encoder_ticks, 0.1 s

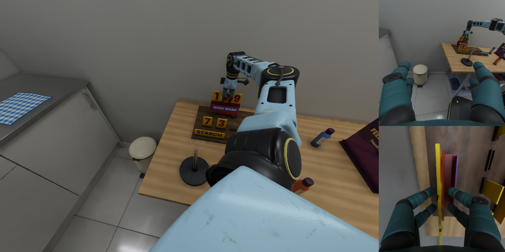R joints -42 91 29 49 -82 79 25, 315 -736 948, 1 -3 -100, -41 91 -3, 23, tips 19 -20 131, 19 19 131, -19 19 130, -19 -19 130. L joints 10 54 10 100 -53 83 -143, 454 261 1114, 19 -95 -26, -95 -24 18, 112, tips 19 66 131, 19 -66 131, -19 -66 131, -19 66 131. Torso joints 726. Base. Head -54 47. Camera 99 -66 1426, 40 -55 -73, -81 -59 0
1569,3086,2382,2604,1120,2949,2328,23,19,-20,131,19,19,131,-19,19,130,-19,-19,130,2159,2667,2156,3187,1440,2994,424,112,19,66,131,19,-66,131,-19,-66,131,-19,66,131,726,0,0,2048,1434,2584

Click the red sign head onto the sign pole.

1485,3120,2328,2585,1240,2864,2309,8,19,-12,128,19,6,127,-19,7,126,-19,-7,126,2158,2667,2157,3187,1440,2994,424,112,19,66,131,19,-66,131,-19,-66,131,-19,66,131,726,0,0,2048,1435,2584
